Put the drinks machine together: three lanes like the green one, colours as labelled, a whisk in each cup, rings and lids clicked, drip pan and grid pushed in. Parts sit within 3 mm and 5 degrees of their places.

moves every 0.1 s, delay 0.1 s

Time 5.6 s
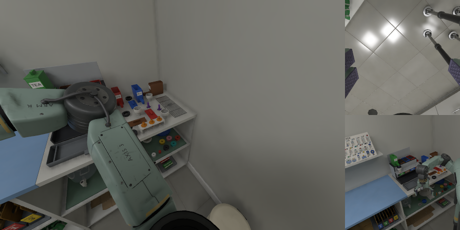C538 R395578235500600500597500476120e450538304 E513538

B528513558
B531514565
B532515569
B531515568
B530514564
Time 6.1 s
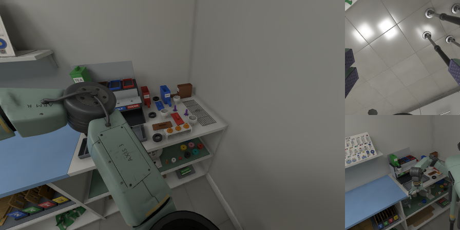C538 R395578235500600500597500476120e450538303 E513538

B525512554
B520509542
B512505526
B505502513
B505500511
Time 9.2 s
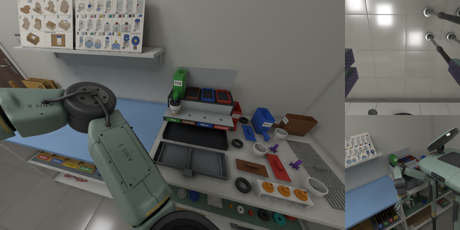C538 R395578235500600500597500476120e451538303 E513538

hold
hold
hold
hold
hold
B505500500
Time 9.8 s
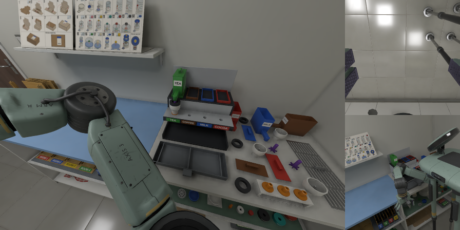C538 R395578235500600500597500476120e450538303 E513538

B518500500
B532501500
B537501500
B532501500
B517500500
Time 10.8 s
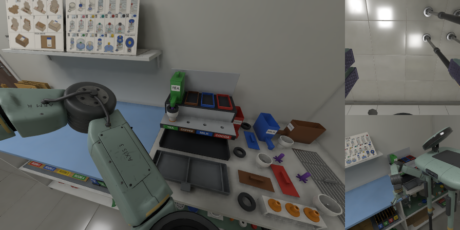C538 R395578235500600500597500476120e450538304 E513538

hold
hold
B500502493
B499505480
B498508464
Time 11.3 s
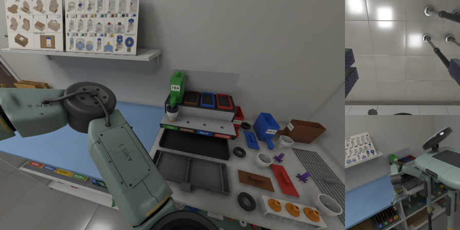C538 R395578235500600500597500476120e451538304 E513538

B498512450
B498515440
B498516433
B497516431
B497516431
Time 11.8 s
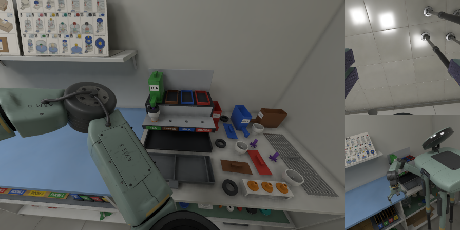C538 R395578235500600500597500476120e453538304 E513538

B498516435
B498513445
B498510456
B499507471
B500504486
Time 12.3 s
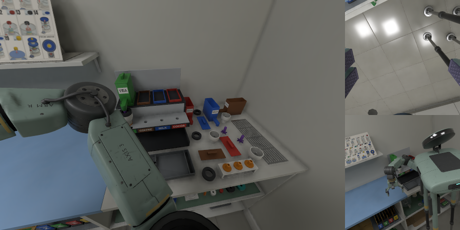C538 R395578235500600500597500476120e451538304 E513538

hold
hold
hold
hold
hold
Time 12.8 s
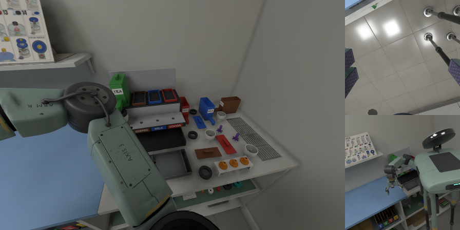C538 R395578235500600500597500476120e450538303 E513538

R511501511
R523501523
R534502534502499500500
R541502540503499499500
R544503543505498498500
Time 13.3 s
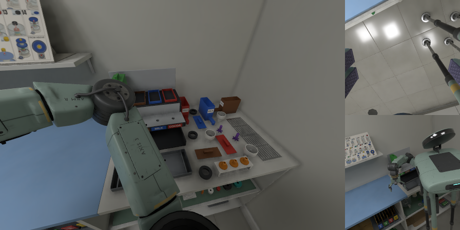C538 R405579246500600502597501477120e459539311 E513538

R546503545506498498500
R546503545506497498500
R545502545506497498500e556507518
R545503546506498498500e563502512
R545503544506498498500e570495504
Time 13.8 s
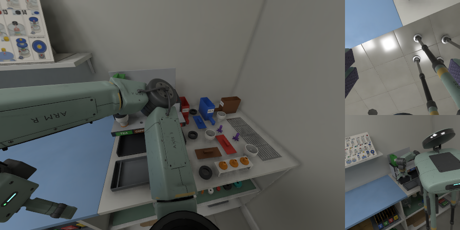C538 R429580269501599511598501481120e486544324 E513538

R544502543505499498500e572497499
R542502540503499498500e571500493
R535502534e561501489
R525501523e543498488
R513500511e522497492
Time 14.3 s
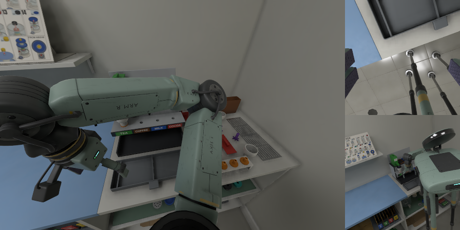C538 R451581290502599517599500483120e527544321 E513538

R504500503
hold
hold
R516502504500500500460e519503494
R533504509500501500460e544505484
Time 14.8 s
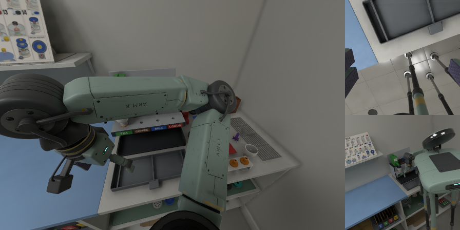C538 R455582291503599517599500483119e532544320 E513538

R548506513500506501460e560516478
R555507514499511502460e568522468
R559508515498516503460e573523455
R559507514497520503460e565527451
R560508513497524503460e557533449
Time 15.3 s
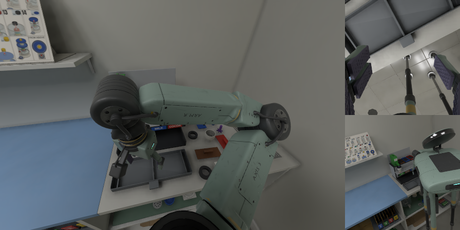C538 R483585299502599514592504462079e566556301 E513538

R560509514497526503460e554521432
R562509514497528502464e550500410
R563509512497530502500e537484398
R564509513496531502500e520474399
R566509514496531502500e506471408
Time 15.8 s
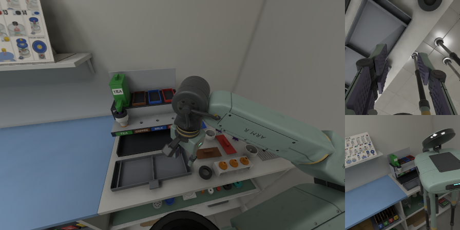C538 R516591305501600506561504421034e588556255 E513538

R564509513497528502500e499485435
R566509514498527501500e499499456
R565510514498523500500e501509473
R564510515498518500500e500506482
R563511515499511500500e496494484
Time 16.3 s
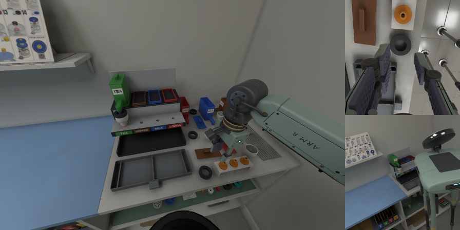C538 R547595311499600501524501403034e588554234 E513538

R564511515500505499500e498498490
R562513515e502508498
R559517516
R542521512
R524522507
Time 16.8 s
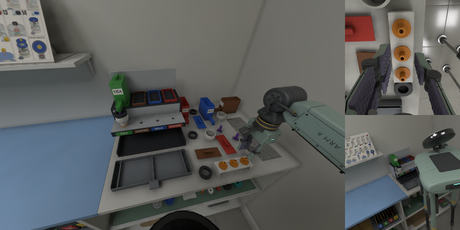C538 R580604319499600500517500401034e589559230 E513538

R509517504
hold
R500502502500500499500
hold
hold
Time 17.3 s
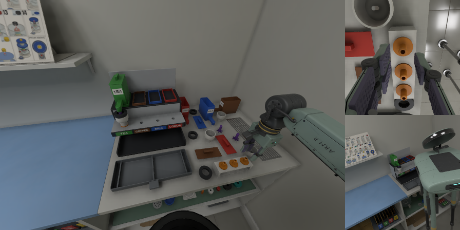C538 R583608320500600500517500401034e589561230 E513538

hold
R499511499
R498523499
R499528499
R500524500
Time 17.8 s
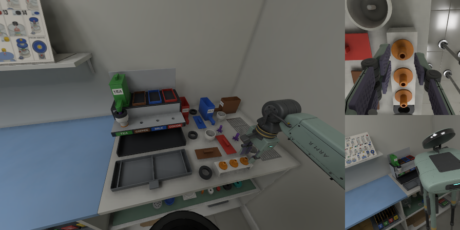C538 R582614319500600500517500401034e590563230 E513538

R500514500
hold
R499500500
R499500500500500500475
R500500500
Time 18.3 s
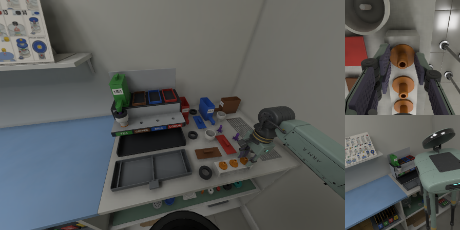C538 R582620319500600500517500401034e590566230 E513538

hold
hold
hold
hold
hold
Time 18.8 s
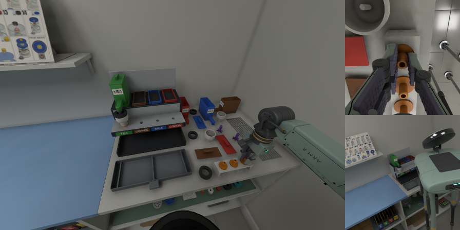C538 R582620319500600500517500401013e590566230 E513538

R500500500500500500495
hold
hold
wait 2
R500489500
R500477500
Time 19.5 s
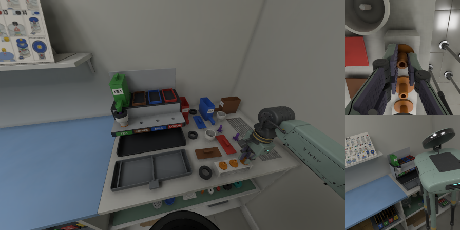C538 R582618319500600500517500401013e590566230 E513538

R499468500
R496464502
R484462507500498500500
R470465512500494500500
R456468517500487500500
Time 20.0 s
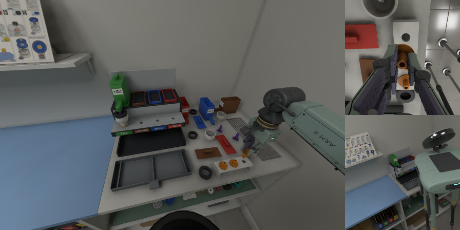C538 R575599322500600501521501402013e589556234 E513538

R449474520499481500500
R445478522499476500500
R444479522500472500500
R444480522500470501500
R444481522500469501500
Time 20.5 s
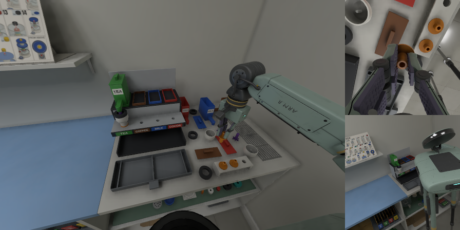C538 R547587333501600500561499421013e586549255 E513538

R443483523500468501500e485491548
R444485523501468500500e481491548
R443486524501467500500e477493550
R442489524500467501500e474496551
R441492525500468501500
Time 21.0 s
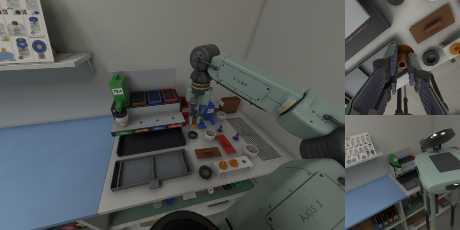C538 R520579345501600500593500463013e578545276 E513538

R441494526501470500500
R443496527501473500500
R445499526501477501500
R447503525501482501500
R455507522501488500500
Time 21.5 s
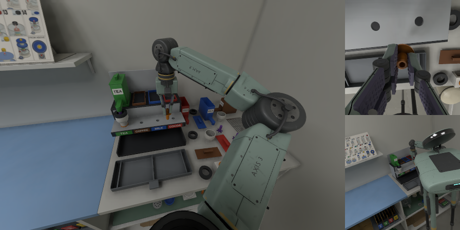C538 R487578360500600500599500515013e555545307 E513538

R471513515501494500500
R486516508
R497512503
R500504501
hold
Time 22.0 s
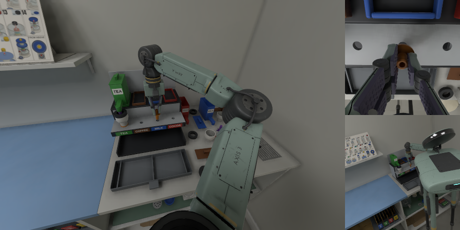C538 R479583364500600501598500520013e549547312 E513538

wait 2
R501505499
R501510499
R500513500
R500513500
R500514500
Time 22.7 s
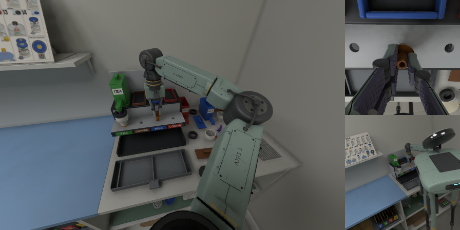C538 R479586364500600501598500520013e550549312 E513538

R500514500
R500513500
R500512500
R500507500
hold
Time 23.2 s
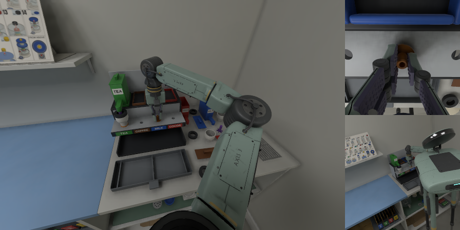C538 R479594364500600501598500520013e551552313 E513538

hold
R500500500500500500516
hold
hold
hold
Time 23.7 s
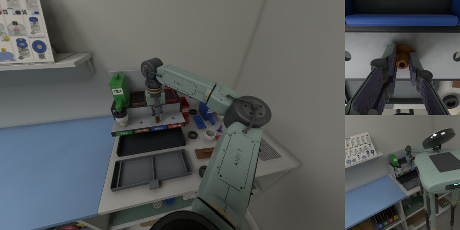C538 R479594364500600501598500520024e551552313 E513538

hold
hold
R500493500
R500479500
R506472496500501500505
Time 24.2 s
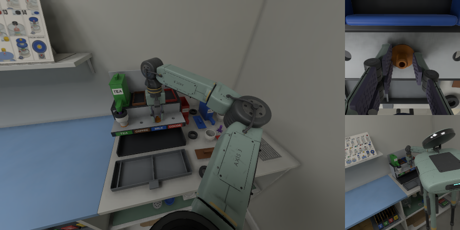C538 R479592364500600501598500520029e551550312 E513538

R517475491500503500500
R532485484500508500500e525490476
R546495476500514500500
R556502471500520500500
R559506469499523500500
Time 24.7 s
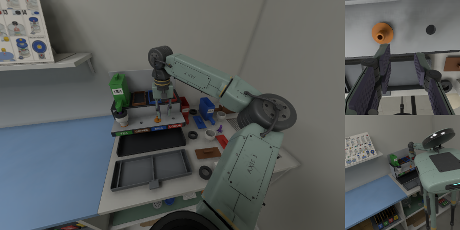C538 R491583357500600501600500509034e560547303 E513538

R558507470499525500500
R559509470499527500500
R559510470499527500500
R558511470499527500500e526506443
R557513470499528500500e521506442
